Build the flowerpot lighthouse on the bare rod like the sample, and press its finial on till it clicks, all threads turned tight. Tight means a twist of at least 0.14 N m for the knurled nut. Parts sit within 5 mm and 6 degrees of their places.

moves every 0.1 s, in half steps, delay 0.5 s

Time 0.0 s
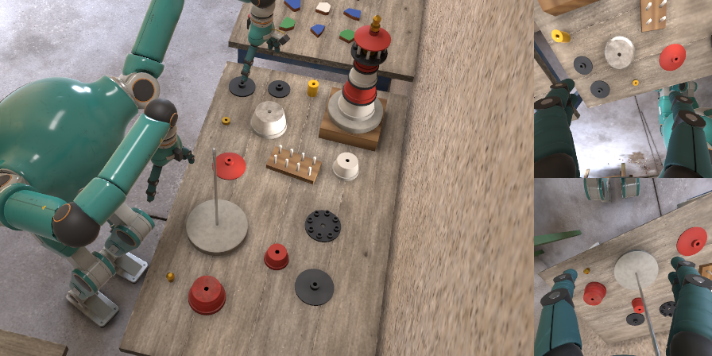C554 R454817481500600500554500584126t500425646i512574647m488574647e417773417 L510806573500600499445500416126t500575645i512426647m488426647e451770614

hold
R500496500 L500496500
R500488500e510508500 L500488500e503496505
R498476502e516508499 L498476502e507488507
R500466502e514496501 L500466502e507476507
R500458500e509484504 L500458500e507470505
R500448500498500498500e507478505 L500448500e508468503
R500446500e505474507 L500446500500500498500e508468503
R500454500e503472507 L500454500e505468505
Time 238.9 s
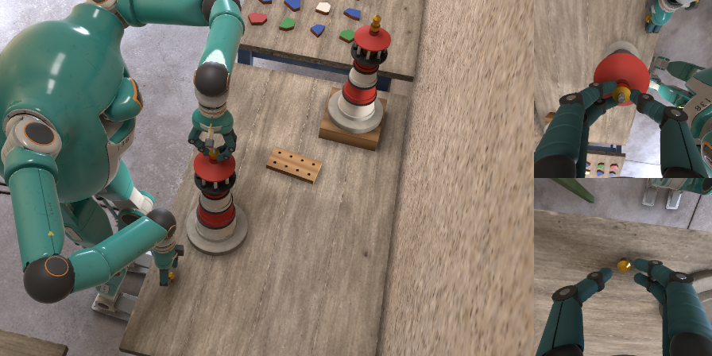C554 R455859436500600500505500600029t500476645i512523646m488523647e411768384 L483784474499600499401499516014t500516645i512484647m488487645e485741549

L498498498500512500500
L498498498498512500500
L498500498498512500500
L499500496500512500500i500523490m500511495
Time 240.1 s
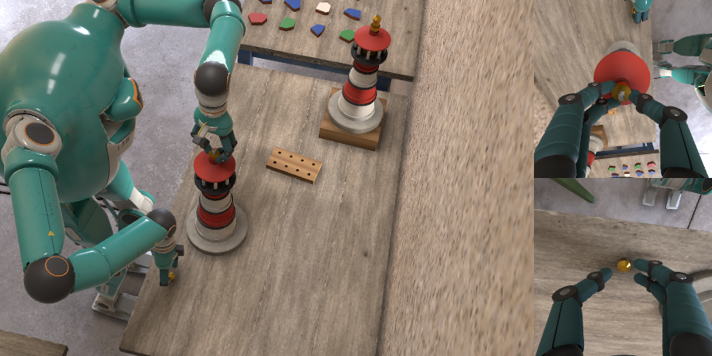C554 R455859436500600500505500600029t500476645i512523646m488523647e411768384 L483784474500600499412501547011t500515644i512482647m488491645e485742549

L494500497500514500500
L498500500500500500500
hold
Li500528488m500505498
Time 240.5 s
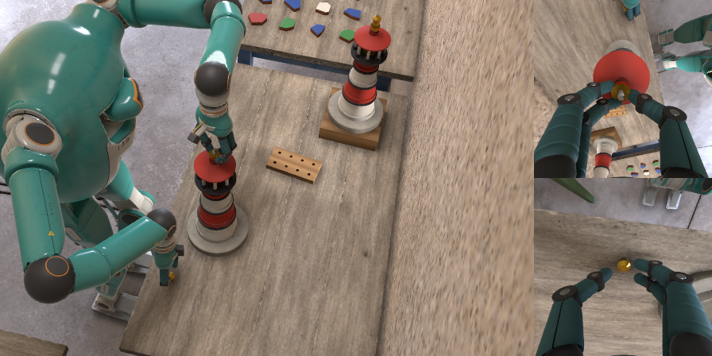C554 R455859436500600500505500600029t500476645i512523646m488523647e411768384 L484784474500600498422501562010t500514644i512481647m488492644e485743549

hold
hold
R500502500i500499500m500499500 Lt500480490i500527488
R500514500t500504500i500495500m500495500 L494498499t500490496i500514496m500502499
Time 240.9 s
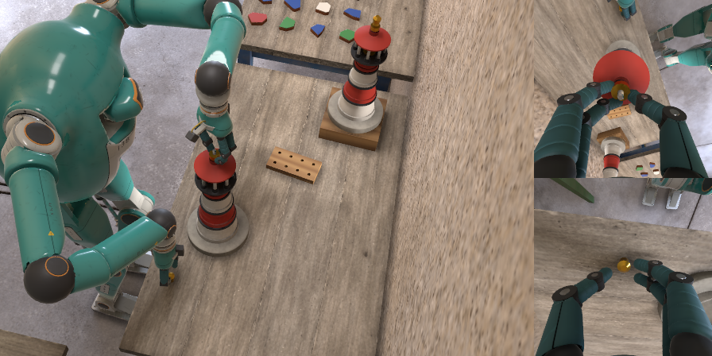C554 R455859436500600500505500600029t500476645i512523646m488523647e411768384 L484784475500600498424501564010t500514644i512481647m488493644e485743549

R500526500 Lt500501500i500500501m500499500e496488499
R500528500t500504500i500495500m500495500 Lt500502500i500499500m500498500
R502522500t500504500i500495500m500495500 L496496499t500503500i500498500m500498500
R500514500t500504500i500495500m500495500 L496488497t500504500i500497499m500497500
Rt500504500i500495500m500495500 L496476497t500506501i500496499m500489501e492476499
Rt500502500i500495500m500495500 L496462497t500506501i500497499m500486501e488468500
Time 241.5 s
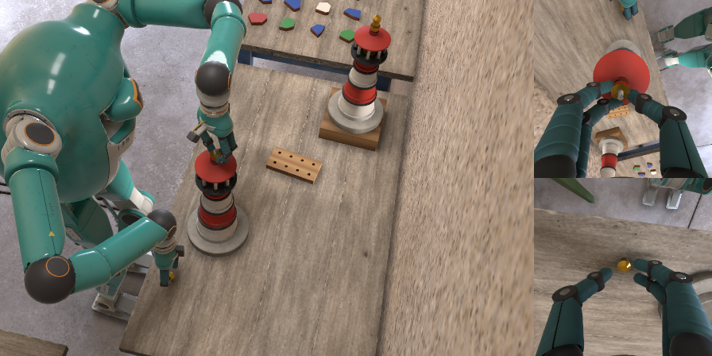C554 R455862436499600500505500600026t500478645i512521647m488521647e412770384 L484784475500600499424501564011t500514644i512480647m488492644e485742549

Rt500505498i500496498m500495498 L502454502i500501499m500486501e484460499
Rt500518492i500487494m500486494 L522466514t500503501m500494501e489464514
R500498500t500529484i500479489m500479489 L543490530e505484529
R500492502t500530483i500478489m500477488 L558524549
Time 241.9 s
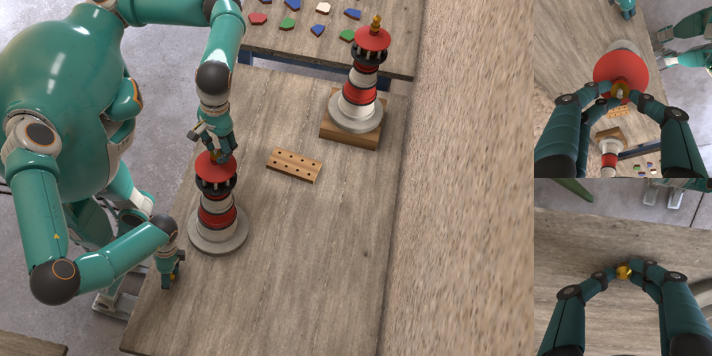C554 R455866436499600500505500600016t500482645i512515647m488516647e413772385 L484782475500600499424501565018t500518644i512477648m488489645e484739549

R502478500t500530483i500477489m500476488 L560548560t500501500m500501500
R502460500t500529484 L553560565
R500446500500502500500 L545568567
R508434501502510500500t500528484 L536570570
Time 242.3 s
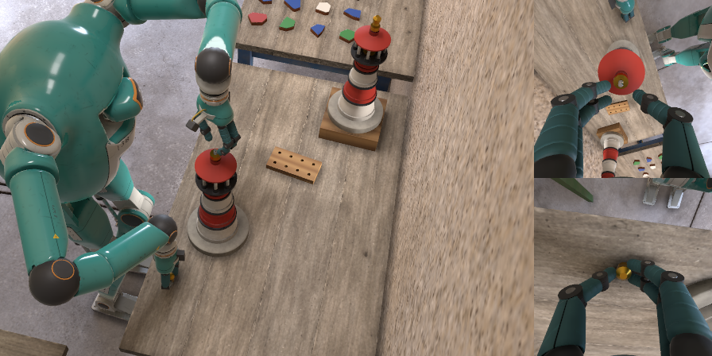C554 R455865436500600500505500600012t500484645i512513646m488513646e413772385 L487774476500600499424501565030t500523645i512476647m488476646e483733552

R518426501500520500500 L530572570
R526420505500530500500 L523574573
R531418506500536500500 L517576574
R533416508500538500500e513464508 L511574575
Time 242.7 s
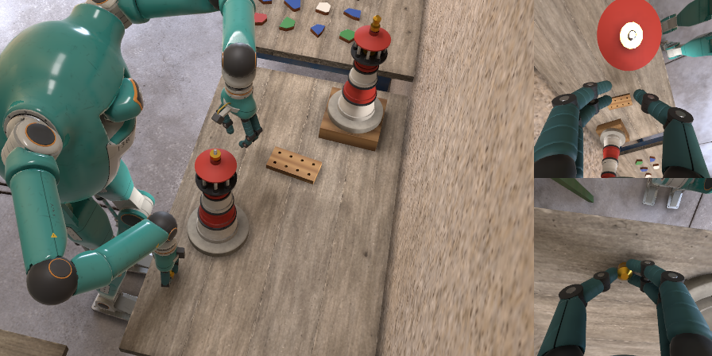C554 R455859436500600500505500600010t500485644i512513646m488513646e411767384 L499785489500600499424501565030t500524646i512477646m488477646e489741566

R533416510500538500500e516464511 L506574576
R534416512500538500500e518468511 L500572577
R534418514500538500500 L498572579
R532420516500536502500 L494572578
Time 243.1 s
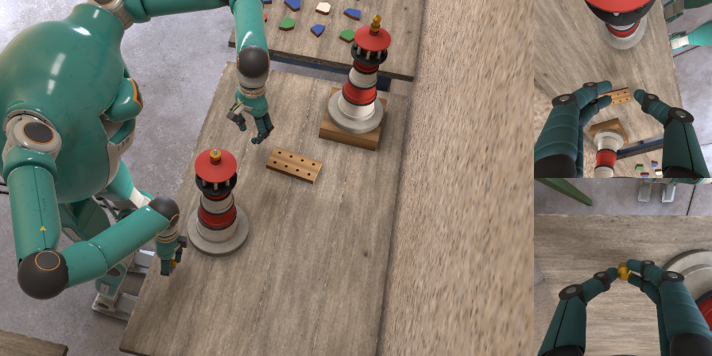C554 R459843437500600501522499597010t500485644i512513646m488513646e411760384 L505801505500600498424501565030t500524646i512477646m488477646e492750582

R531418518500536502500 L492568576
R533418520500538500500 L492566576
R531420522500538500500 L495562570
R530418526500538500500 L500552557
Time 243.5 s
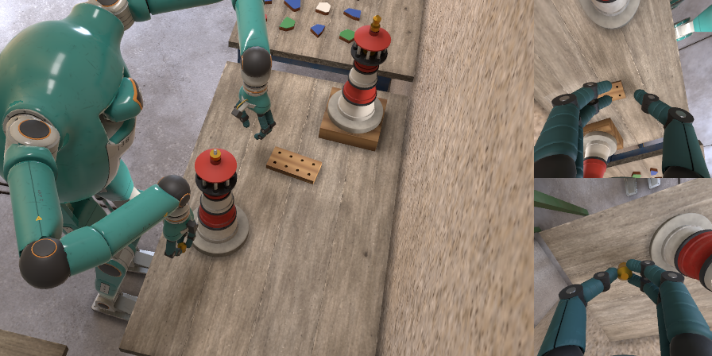C554 R466824439500600501549499587010t500485644i512513646m488513646e414753387 L506817522500600498424501565030t500524646i512477646m488477646e490757599

R529418530500538500500e531460528 L503538541
R526420533500536500500 L502520523
R524422535500536500500
R523426541500538500500
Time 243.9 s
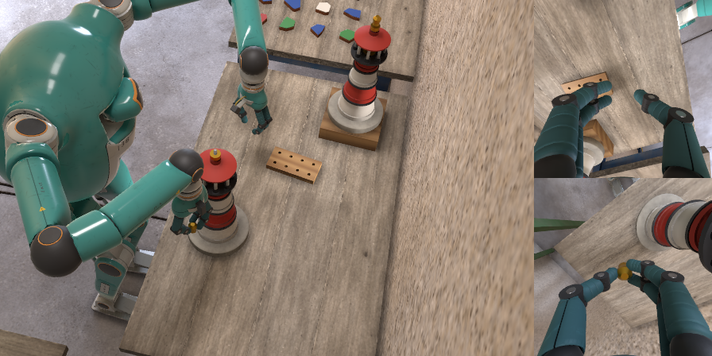C554 R473807443500600501572500570010t500485644i512513646m488513646e421747391 L504832539500600498424501565030t500524646i512477646m488477646e485763613

R522428547500538500500
R517430554500538500500
R511436561500538498500
R506452570500536498500
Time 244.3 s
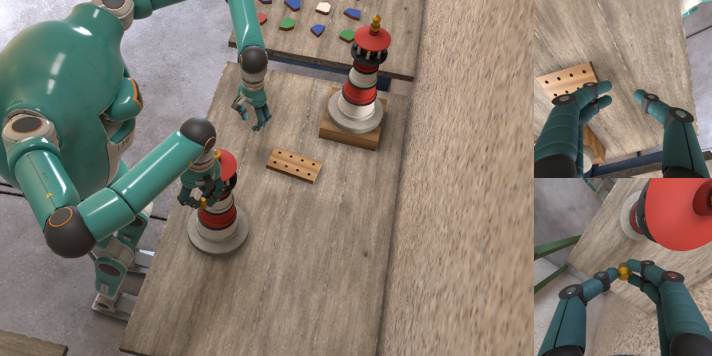C554 R479789450499600501588500547010t500485644i512513646m488513646e428739397 L505839546500600498424501565030t500524646i512477646m488477646e482765618

R501470573500534500500e528466550
R496500558500528500500
R493524537500518500500
R495522515500508500500
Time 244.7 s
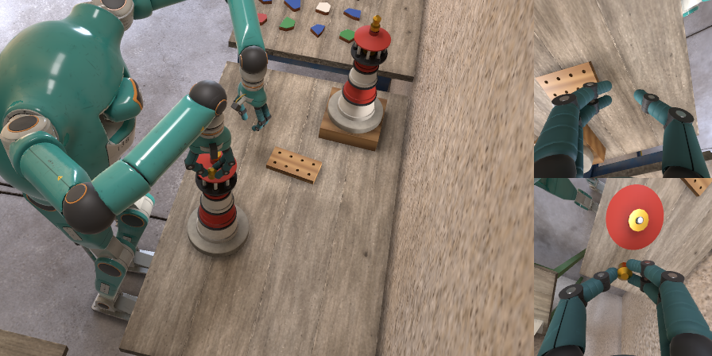C554 R483773461499600501598501520010t500485644i512513646m488513646e436732407 L505839546500600498424501565030t500524646i512477646m488477646e482765617

R499508504
hold
R500500500
R500502498
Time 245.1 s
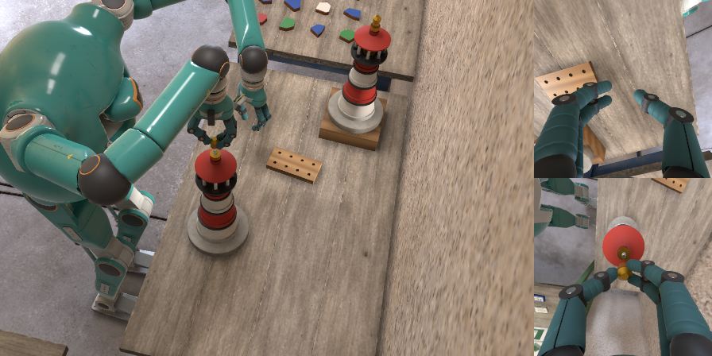C554 R483769474500600500600500497010t500485644i512513646m488513646e440727415 L505839546500600498424501565030t500524646i512477646m488477646e483765617

R503506494499500496500
R505512493497500493500
R503512494
R500512498
R500514500
